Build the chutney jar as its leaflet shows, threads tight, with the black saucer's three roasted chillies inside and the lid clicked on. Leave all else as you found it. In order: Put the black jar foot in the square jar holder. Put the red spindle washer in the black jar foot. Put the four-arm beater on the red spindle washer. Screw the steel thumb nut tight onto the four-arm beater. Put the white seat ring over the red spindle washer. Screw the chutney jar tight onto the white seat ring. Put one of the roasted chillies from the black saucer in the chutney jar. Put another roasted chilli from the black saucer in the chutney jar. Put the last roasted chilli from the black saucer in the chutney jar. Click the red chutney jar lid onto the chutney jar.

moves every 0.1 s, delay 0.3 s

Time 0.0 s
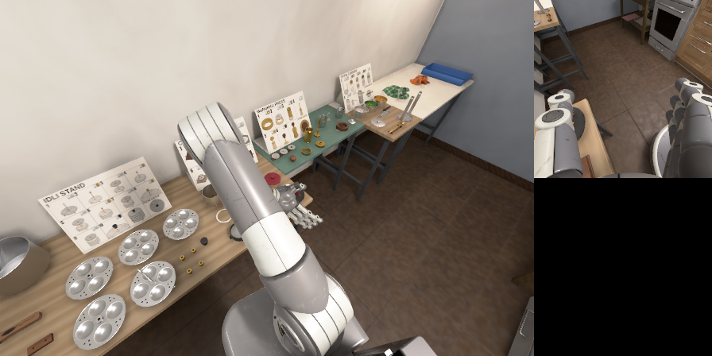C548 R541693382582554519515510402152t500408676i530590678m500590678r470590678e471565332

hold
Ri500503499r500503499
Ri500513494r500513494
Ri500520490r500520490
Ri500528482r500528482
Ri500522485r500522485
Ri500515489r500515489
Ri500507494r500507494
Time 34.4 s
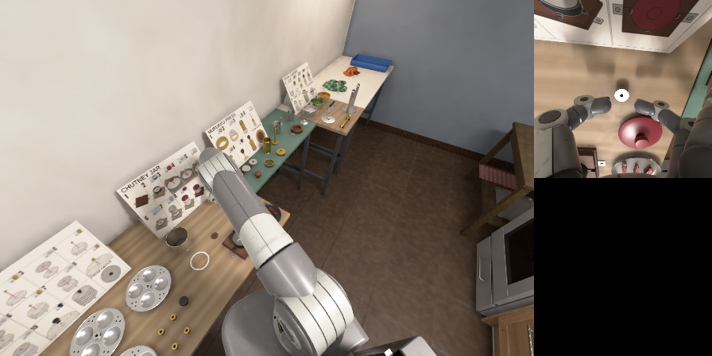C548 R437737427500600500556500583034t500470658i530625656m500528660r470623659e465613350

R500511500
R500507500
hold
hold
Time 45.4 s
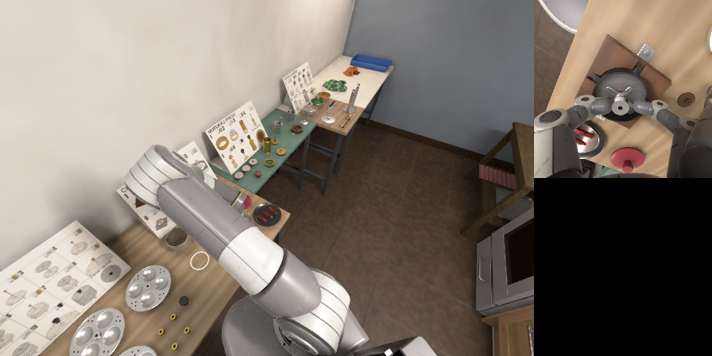C548 R467733366500600500400500497030t500472658i530625657m500525660r470624657e447580318

R501500500500453500500
R501500500499453500500
R500500499499452500500
R501500499500452500500
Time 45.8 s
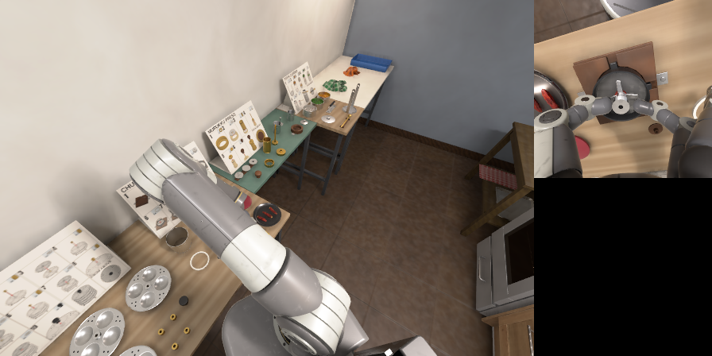C548 R467733366501600500428500430030t500472658i530625657m500525660r470624657e449578320

R502500500500453500500
R501500500500453500500
R501500500500451501500
R501500500500450501500
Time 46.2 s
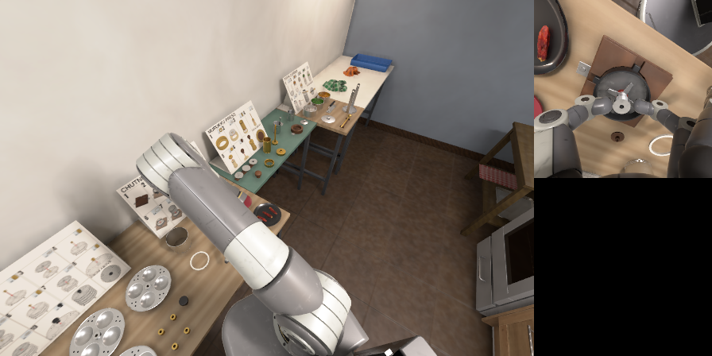C548 R468733366501600500494500400030t500472658i530625657m500525660r470624657e452576322

R501500501500449500500
R501500501500448500500
R500499500499448500500
R500499500499448500500
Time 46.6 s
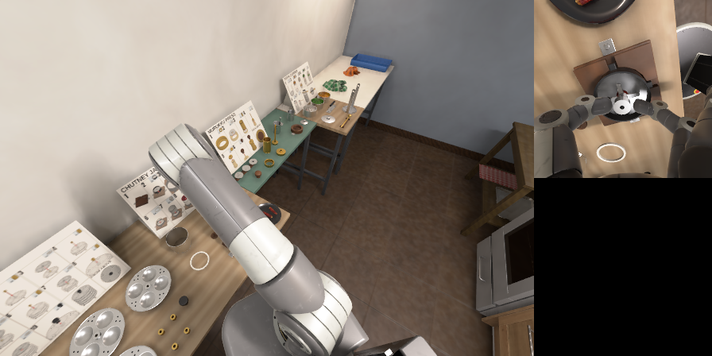C548 R468733366500600500564500423030t500472658i530625657m500525660r470624657e457574326

R500500501500448500500
R500500501500448500500
R500500501500448500500
R500500501499448501500
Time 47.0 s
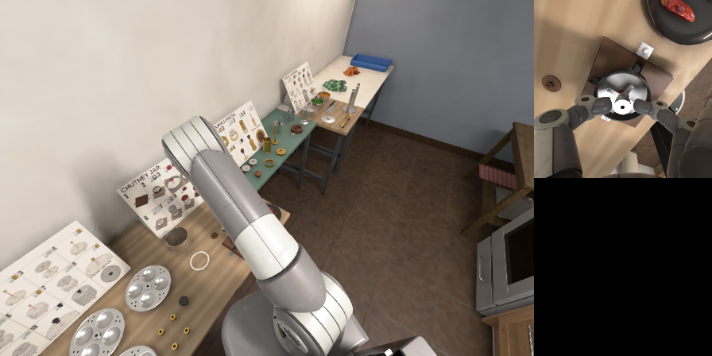C548 R468733366501600499599499484030t500472658i530625657m500525660r470624657e462572330

R500500501499448501500
R500500501500448500500
R499500500500448500500
R499500500500452500500
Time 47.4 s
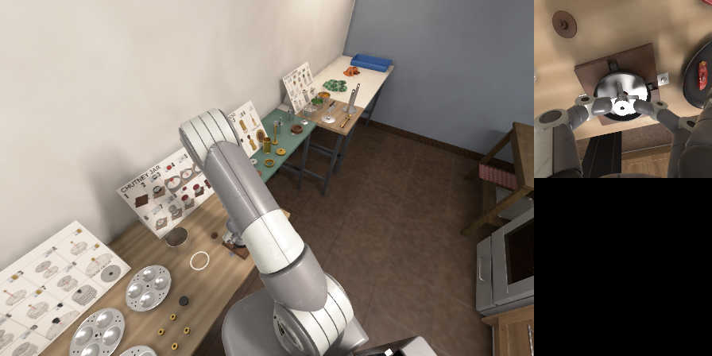C548 R468733367501600500580500561030t500472658i530625657m500525660r470624657e469570335

R500500501500471500500
hold
R500499499500500500500
hold
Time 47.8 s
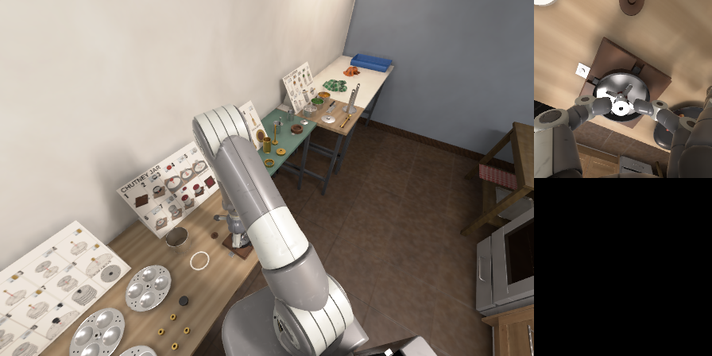C548 R468733367501600500508500600030t500472658i530625657m500525660r470624657e475569338

R500500500t500504500m500495500
Rt500505500
Rm500495500
Rt500499500m500495500
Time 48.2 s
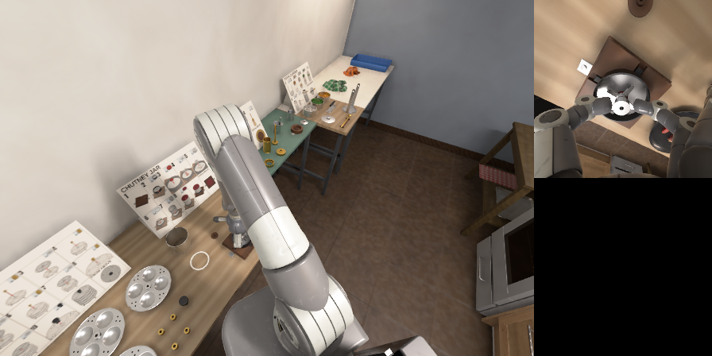C548 R468733367501600500505500600030t500472658i530625657m500525660r470624657e475569338

Rm500495500
Rt500501499i500499501m500497498
Rt500505498i500494505m500493496r500494505
Rt500509496i500493506m500489493r500493506
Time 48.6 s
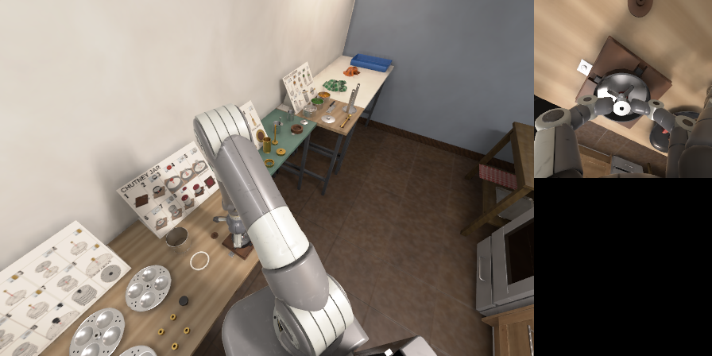C548 R468733367501600500505500600022t500475658i530625657m500520661r470624657e475569338

R500500500500503500500t500509496i500492506m500488493r500493506
R501500500500522500500t500510496i500492506m500486493r500492506
R501499500500543500500i500492506r500492506
R501499499500551500500i500492505r500492506e491500495
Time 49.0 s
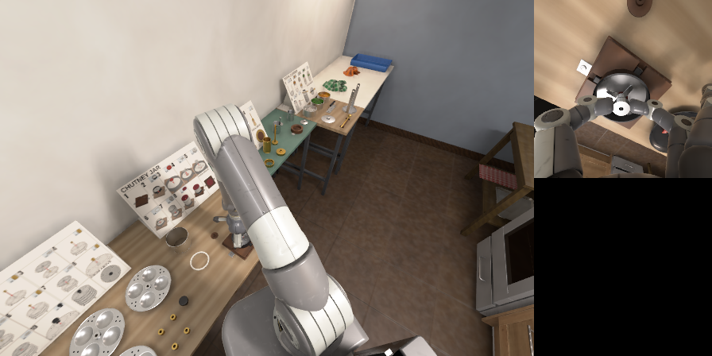C548 R468733367501600500506500600019t500476657i530619661m500518659r470619662e475569338

R501500499500552500500i500492505r500492505
R501500499500553500500i500492505r500492505
R500499499501553500500i500492505r500493504
R500500499501552500500i500492505r500493504
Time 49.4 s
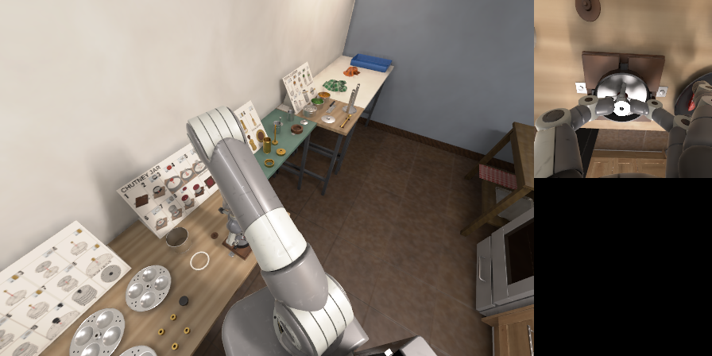C548 R468733367501600500564500577018t500477657i530610668m500518660r470611668e472570337

R500500499500552500500i500492504
R500500499500552500500
R499500499500552499500r500497501
R499500499500552499500i500497501
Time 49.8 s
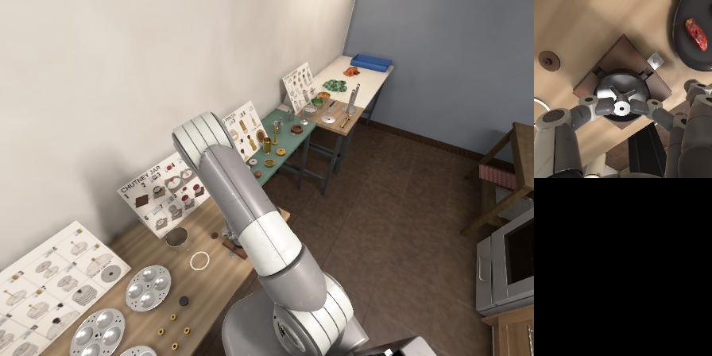C548 R468733366500600500600500506018t500477657i530601674m500518660r470602673e466571333

R499500499501552500500r500497501
R499500499501551500500r500496501
R498500499500550500500
R498500500500549499500
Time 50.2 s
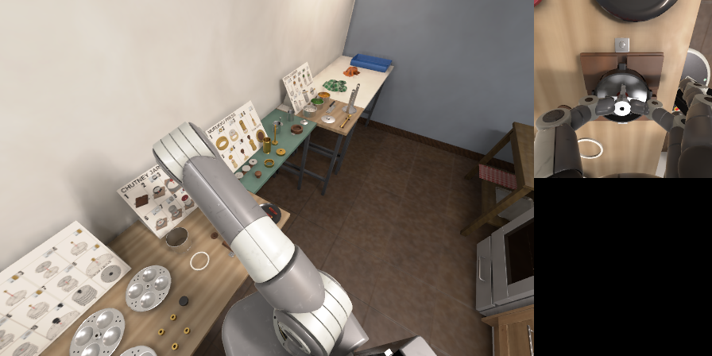C548 R468733366500600500573499432018t500477657i530595676m500518660r470598675e458574328

R498500500500548499500e486507488
R498500500500547500500
R498500500500547500500
R498501501500548500500
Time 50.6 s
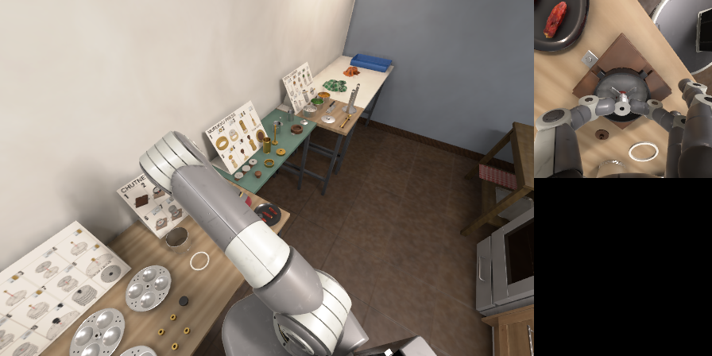C548 R468733366501600500514500401018t500477657i530594676m500518660r470594676e453576323

R498501501501548499500
R498500501500547499500
R498500501500547500500
R499501502500548500500
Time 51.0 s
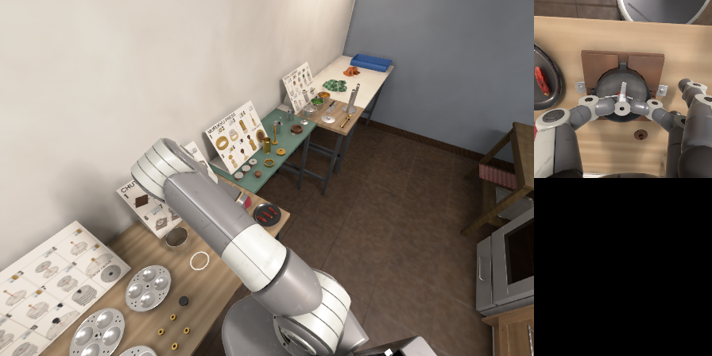C548 R467733366500600500436500423017t500477657i530594676m500518660r470594676e449578321

R499501502500548500500
R499501502500547500500
R499500502500547500500
R499500502500548499500
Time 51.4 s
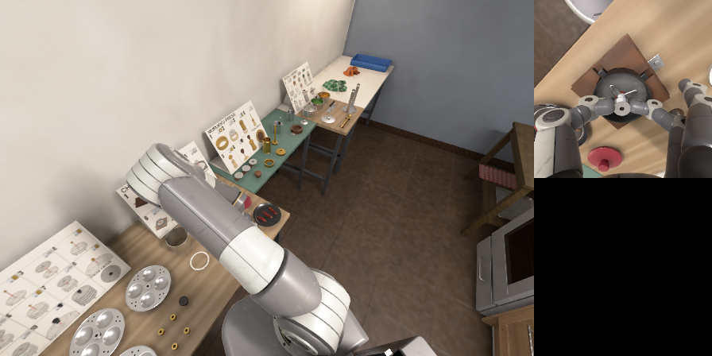C548 R467733366500600500401500486017t500477657i530594676m500518660r470594676e447580319

R500500502500548499500
R500500502500548500500
R500500502500548500500
R501500501500547500500e495505496
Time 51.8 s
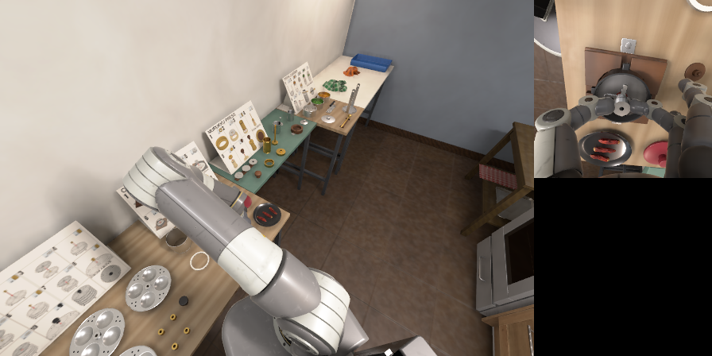C548 R467733366501600500417501556017t500477657i530594676m500518659r470594676e446581318

R501500501500547500500
R501501501500548499500
R501500501500543499500e497503498
R501500501501525500500
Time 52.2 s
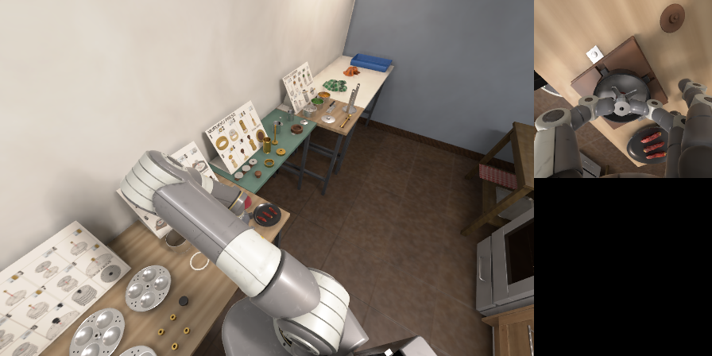C548 R467733367500600500476501597018t500477657i530594676m500518660r470594676e444582316

R500500500500508500500
R500500500500501500500
Rt500507497m500488495
Rt500504498m500493497r500500501
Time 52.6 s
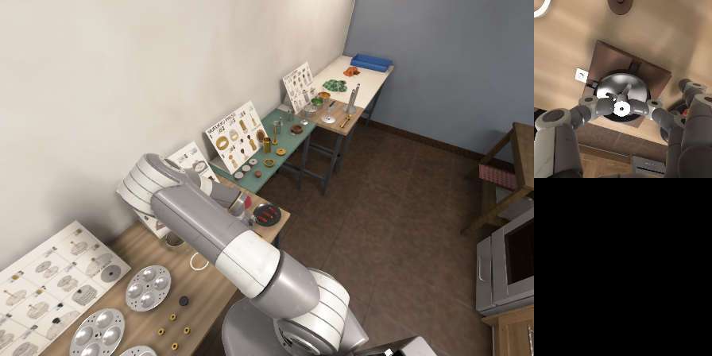C548 R468733367501600500526500597018t500477657i530594676m500518660r470594676e443583316

Rt500502499m500496498
Rt500501500m500498500r500499500
Rt500499500m500500499r500499500
Rt500498500m500502500
Rt500497500m500503500
Rt500496500i500502499m500505500r500503499
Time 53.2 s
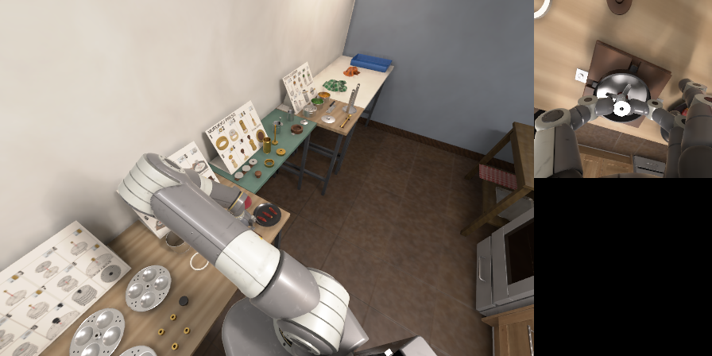C548 R468733367501600500526500597019t500476657i530594676m500519660r470593677e443583316

Rt500496500i500515492m500505500r500516492
Rt500498500i500520489r500520489
Rt500500501i500520488r500522486
Ri500516488r500516489
R500500500500495500500i500511491r500511491
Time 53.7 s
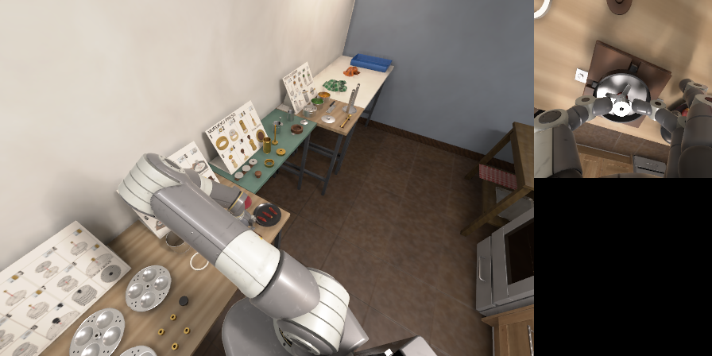C548 R468733367501600500526500597028t500472657i530598675m500524660r470598675e443583316

R500500500500477500500i500508494r500506495
R500499500499460500500r500502498
R499499500499454500500r500505496e500500500
R499500500500452500500
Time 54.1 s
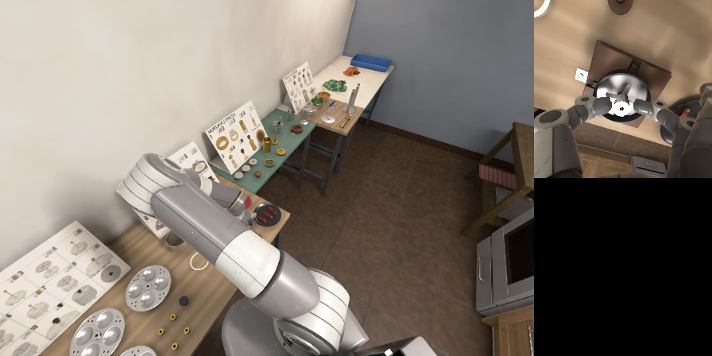C548 R468733367501600500523500597030t500472658i530620660m500525660r470622659e443583316

R499500499500452500500
R500500499500453500500r500501499e500500500
R500500500500452500500
R500500500499452500500
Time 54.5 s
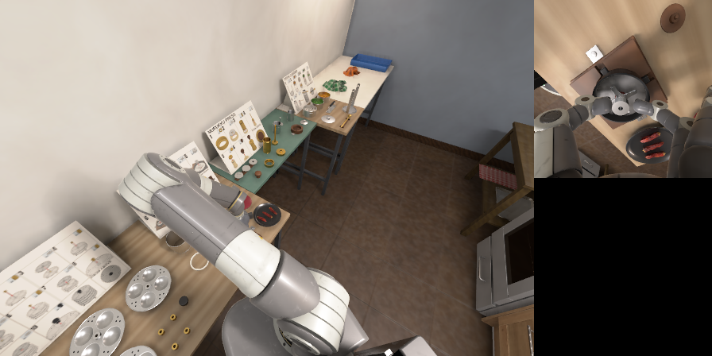C548 R467733367501600500457501590030t500472658i530625657m500525660r470624658e444583316

R499500499499452500500
R500500499500453500500e500499499
R501500499500453500500
R500500499500452500500t500500499
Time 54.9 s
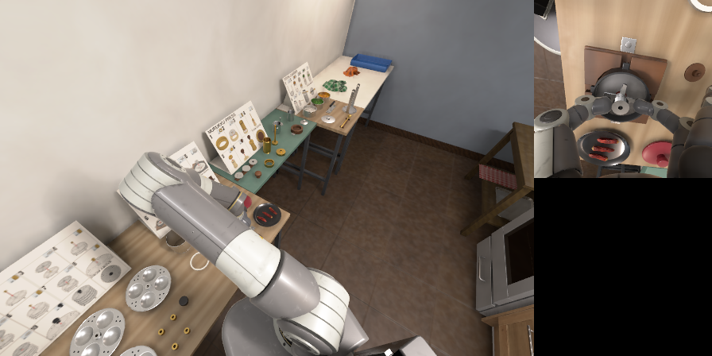C548 R467733367501600500408501538030t500472658i530624657m500525660r470625657e444583316

R500500499500452500500
R501500499499452500500e501499500
R501499499499453500500
R501499500500453500500
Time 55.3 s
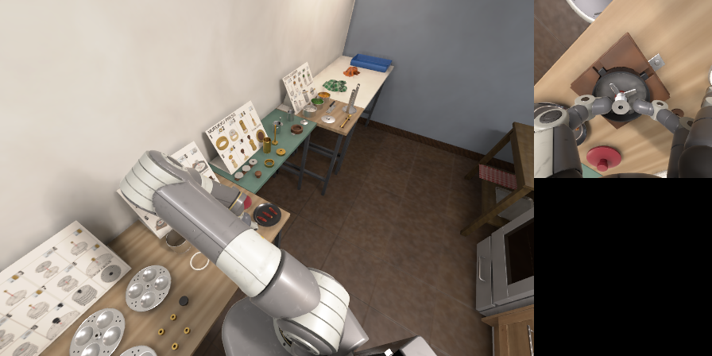C548 R467733366501600500406501466030t500472658i530624657m500525660r470625657e445582316

R501500500500452501500e501500502
R501500500500452501500
R501500500500453500500
R501500499500452500500e513491511
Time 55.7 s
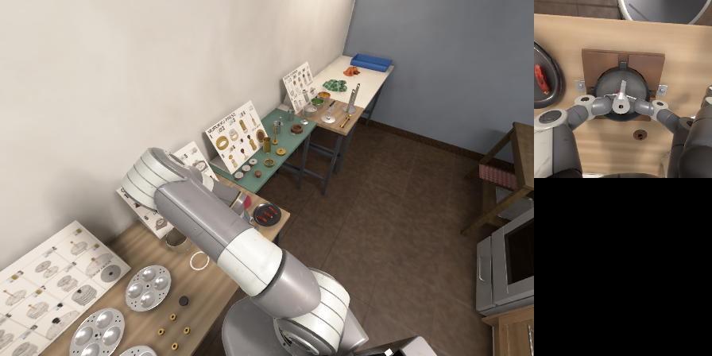C548 R468733366501600500453500412030t500472658i530624657m500525660r470625657e446581317

R501500500500451500500e528482523
R501499501500451500500e527484522
R501499501500450500500
R500500500500450500500
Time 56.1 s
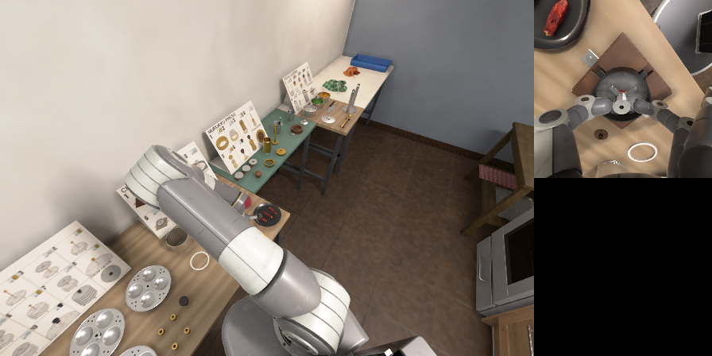C548 R468733366501600500516499401030t500472657i530624657m500525660r470625657e448579319

R500500500499449500500
R501500501499448500500
R501499502500448501500
R499499501500448501500
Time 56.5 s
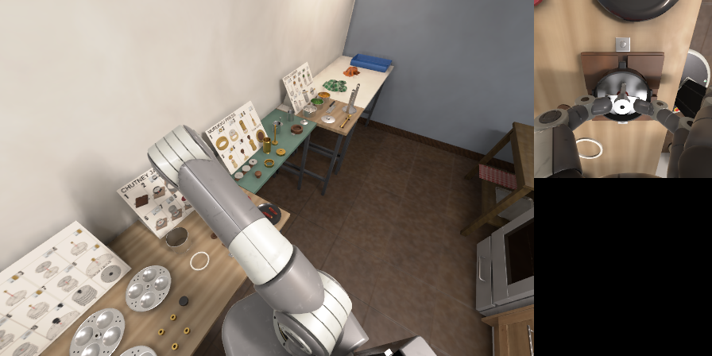C548 R468733366501600500585499448030t500472657i530624657m500525660r470625657e457574327

R500500501499448500500
R500500501499448500500
R499500500500448500500
R499499500500448500500
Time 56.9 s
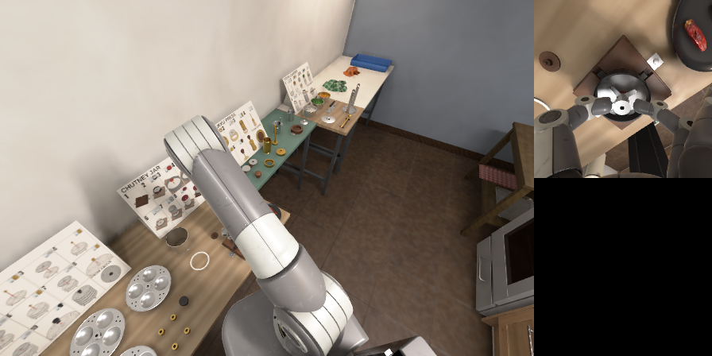C548 R468733366500600500597500526030t500472657i530624657m500525660r470625657e464572331

R499499500499448500500
R499500501499453501500
R500500500500473501500
R501500500500492500500
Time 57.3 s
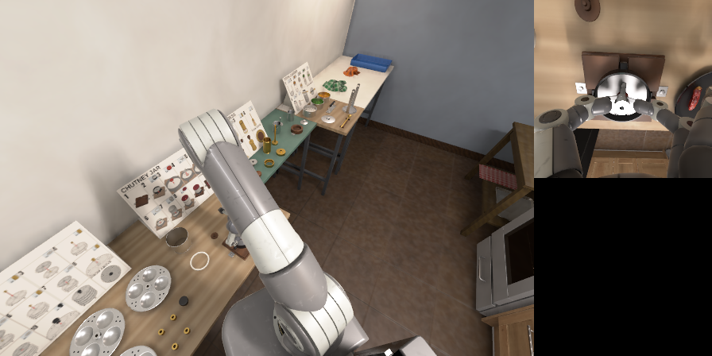C548 R468733367501600500556500583030t500472657i530624657m500525660r470625657e469570335

hold
hold
Rt500505500m500495500
hold
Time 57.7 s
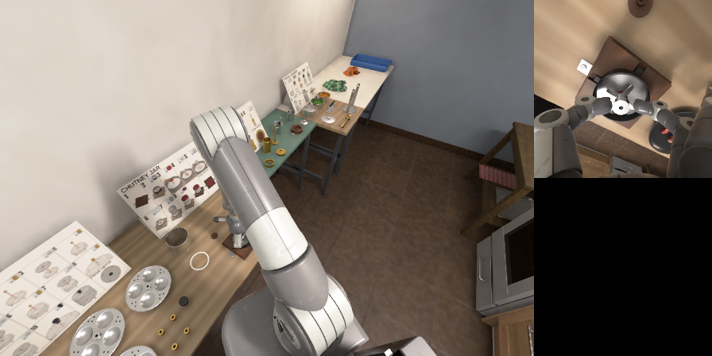C548 R467733367500600500504500600030t500472657i530624657m500525660r470625657e473570337

Rt500501500m500495500
Rt500498500m500495500
Rm500495500
Rt500500499m500499500
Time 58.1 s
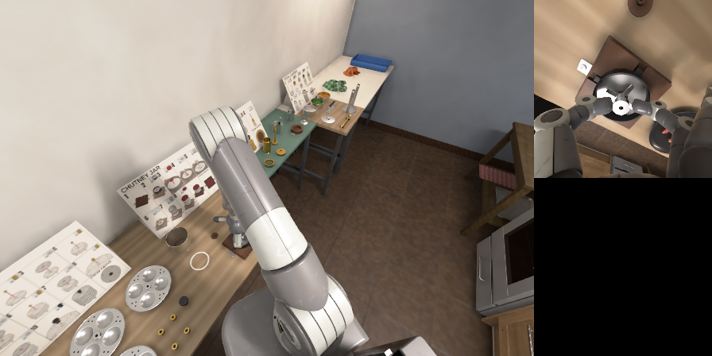C548 R468733367501600499505500600025t500474658i530624657m500522660r470625657e473570337

Rt500505498i500498502m500495497r500497503
Rt500508497i500493506m500492495r500493506
R500500499500505500500t500505499i500492507m500495497r500493506
R500500499500525500500t500505499i500492507m500494498r500492506
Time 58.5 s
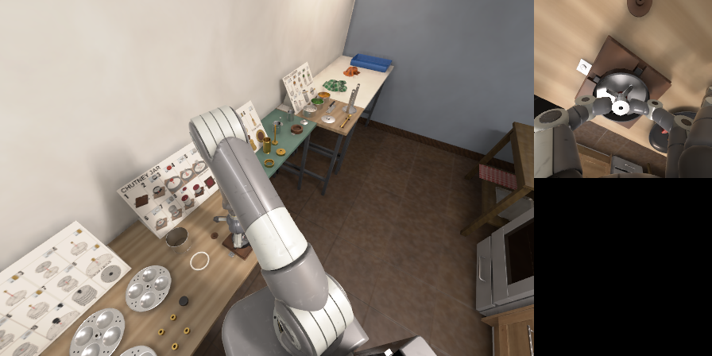C548 R468733367501600500505500600023t500473658i530624657m500519661r470625657e473570337

R501499500500544500500i500492506m500493497r500492506
R501500500501551500500t500506498i500492506m500491496r500492506
R501500499501553500500i500493505m500490495r500492505
R500500499500553500500t500507497i500494504m500488494r500492505
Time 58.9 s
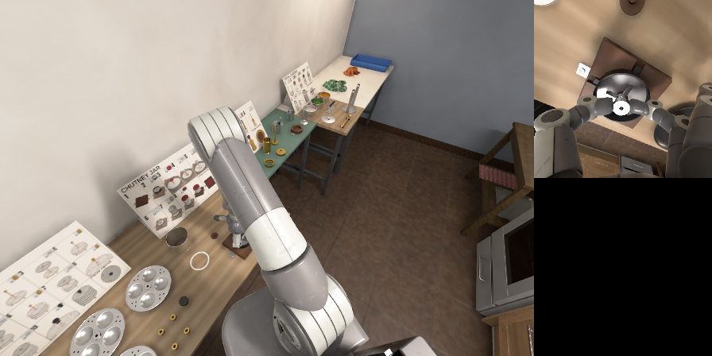C548 R468733367501600499521500598020t500475657i530617664m500519660r470618663e472570337

R500500499500552500500t500508497i500498501m500487494r500492505
R500500499500552499500t500508496i500499501m500486493r500492505
R500500499500552499500t500509496i500498501m500485493r500493504
R499500499501552500500i500496502r500496502
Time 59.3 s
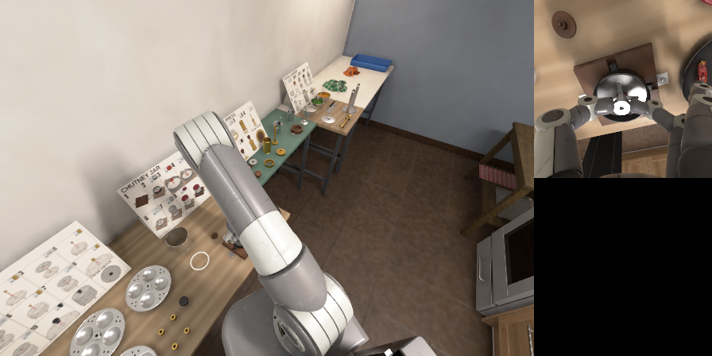C548 R468733367500600500580500560019t500476657i530610669m500518660r470609669e466571333

R499500499501552500500i500498501
R499500499500551500500i500497502r500498501
R499500499500550499500i500496502
R498500499500548499500i500497502
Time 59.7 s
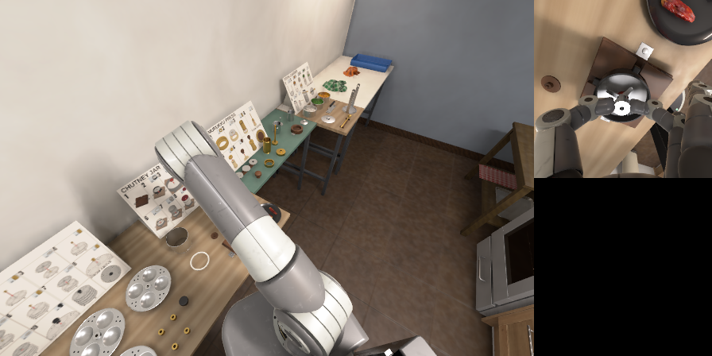C548 R468733366500600500597500474018t500477657i530605672m500518660r470600675e459574328

R498500499501547500500
R498500500501548500500i500499500r500499500
R498500500500548500500i500500499
R498501500500547500500
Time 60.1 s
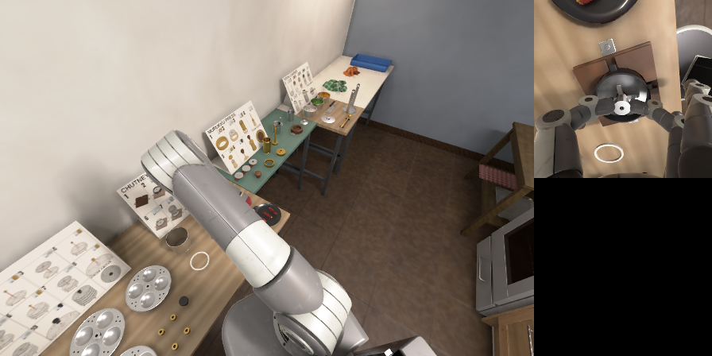C548 R468733366501600499551499414018t500477657i530601674m500518660r470598675e453576324

R498501500500547499500i500497501r500498501
R498500501500548499500i500494503
R498500501500547500500
R498501501500547500500
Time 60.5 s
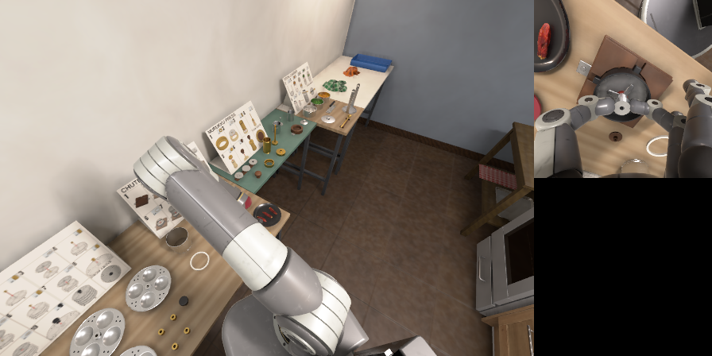C548 R468733366500600500479500402018t500477657i530601673m500518660r470597676e450578321

R499501502500548500500
R498501502500548499500
R498500502500547499500
R499500502500547500500
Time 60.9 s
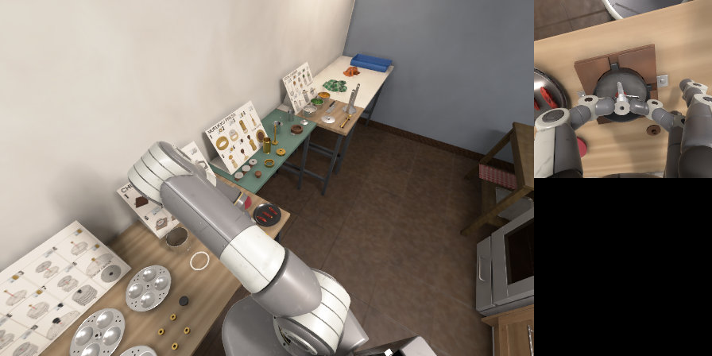C548 R467733366500600500419500441018t500477657i530596676m500518660r470595676e448579319

R499500502500548500500
R500501502500548500500
R500501502500547500500
R500500502500547499500e496504496
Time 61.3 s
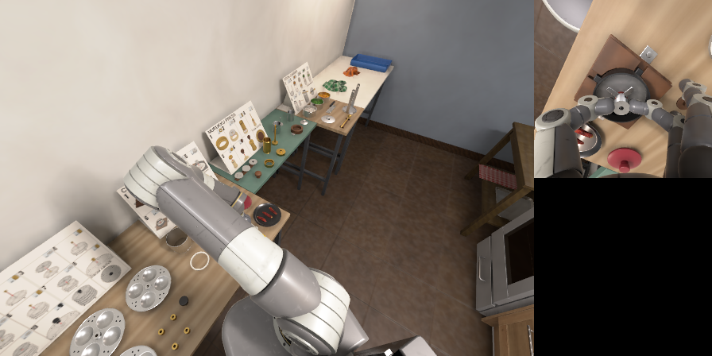C548 R467733366500600500401500511018t500476657i530595676m500518660r470595677e446581318

R501500502500548499500
R501500501500548500500
R501500501500547500500
R501500501500547500500
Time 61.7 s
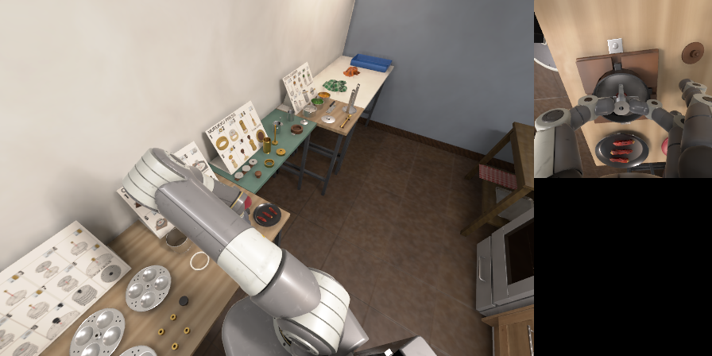C548 R467733367500600500434501575018t500476657i530595676m500518660r470595677e445582317

R501500500500544500500
R501500500500528500500
hold
hold
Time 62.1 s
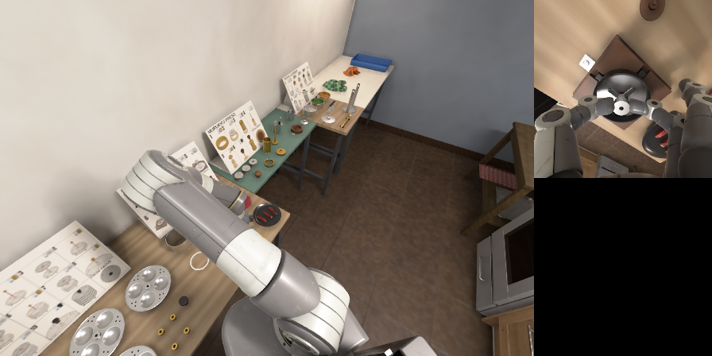C548 R467733367500600500501500600018t500476657i530595676m500518660r470595677e445582317

hold
Rt500504498m500492496
Rt500499500m500499500
Rt500498500m500501500
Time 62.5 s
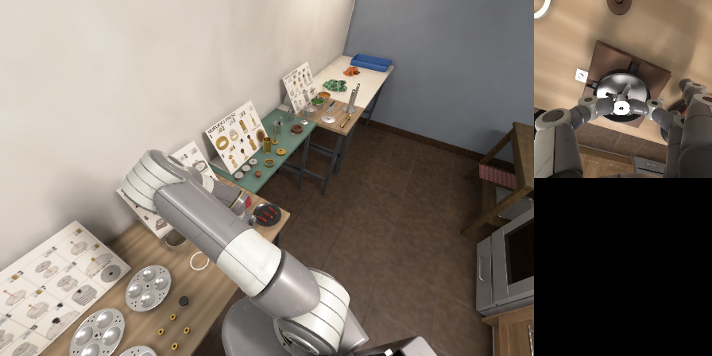C548 R468733367500600500526500597018t500476657i530595676m500518660r470595677e445582317

Rt500497500m500502500
Rt500497500m500503500
Rt500496501i500508496m500506500r500508496
Rt500497500i500517491m500506500r500517491
Rt500499500i500520487m500504500r500521487
Rt500501500i500519487r500519487
Ri500513490r500513489
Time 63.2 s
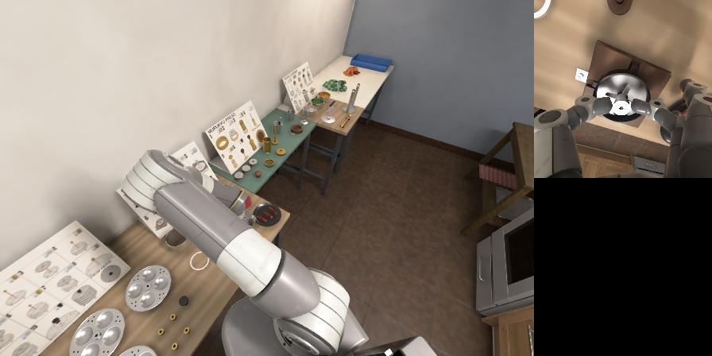C548 R468733367500600500525500597028t500472658i530599675m500523660r470599675e445582317

R500500500500489500500i500509493r500509493
R499500500500470500500i500504496
R499500500500456500500r500505496e498501498
R499500500500452500500i500502498
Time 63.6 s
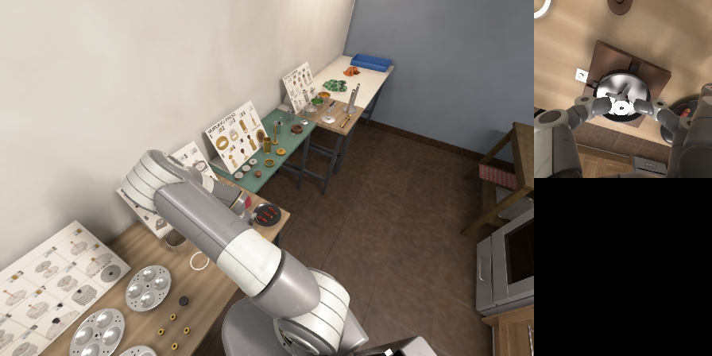C548 R468733367500600500523500597030t500472658i530622660m500526660r470621661e445582317

R499500499500452500500i500505496
R500500499500452500500i500505496
R500500499500452500500i500503497
R500500500500452500500
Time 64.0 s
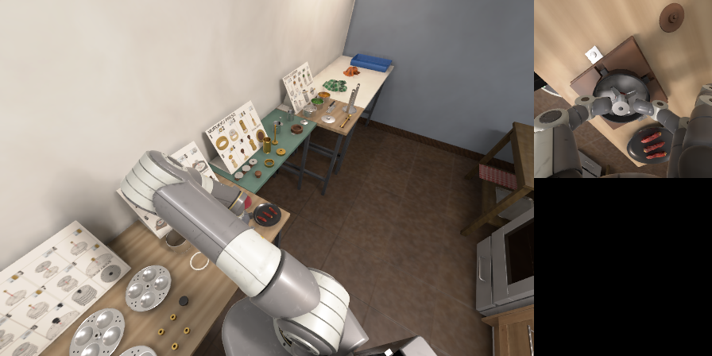C548 R467733367500600500468500595030t500472658i530621660m500526660r470624658e444582317

R500500500500452500500
R500500499500453500500i500503498
R500500499500453500500
R500500499500452500500i500502498e506495505
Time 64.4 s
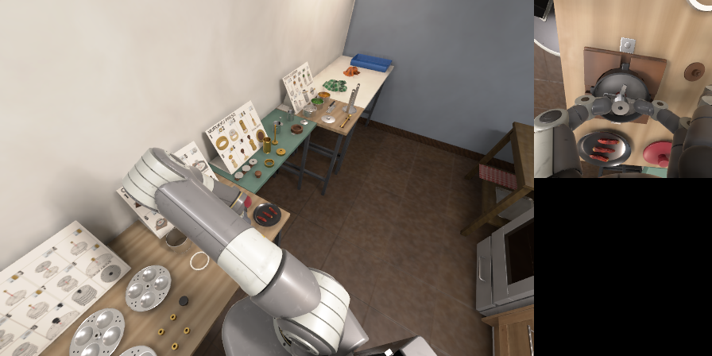C548 R467733367500600500408500539030t500472658i530623659m500526660r470625657e445581317

R500500499500452500500
R501500500500452500500
R501500499500452500500
R500499499500452500500
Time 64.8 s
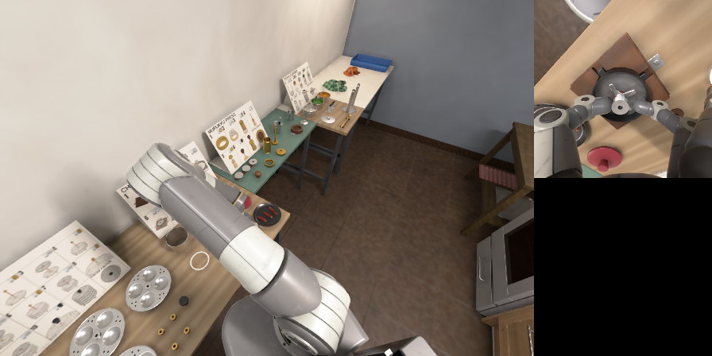C548 R467733366500600500405500467030t500472658i530625656m500526660r470625657e447580319

R501500499500452500500
R501500500500453500500
R501500500500453500500
R501500500500452500500
